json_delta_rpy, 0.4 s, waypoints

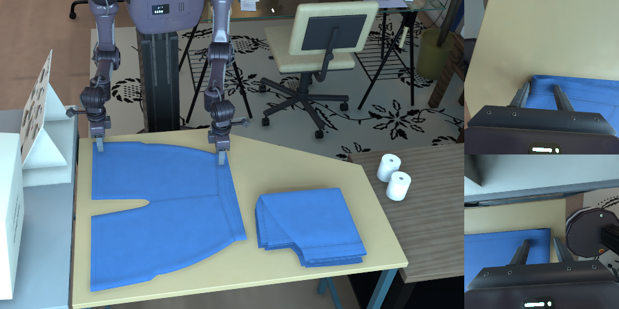R 417 -339 14, 1 -1 -100, -99 17 -1, 50. L 606 56 15, 0 0 -100, 99 -17 0, 50. Base. Camera 1910 -420 1363, -67 27 -69, 33 94 5

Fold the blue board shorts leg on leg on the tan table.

{"right": {"position": {"x": -0.6, "y": -0.3, "z": -3.4}, "rotation": {"roll": 0.4, "pitch": 0.4, "yaw": 0.0}, "grip": 0.41}, "left": {"position": {"x": -1.1, "y": 0.1, "z": -3.6}, "rotation": {"roll": -0.1, "pitch": 0.1, "yaw": 0.3}, "grip": 0.41}, "base": {"forward": 0.1, "left": 0.1, "turn_left": 0.0}}
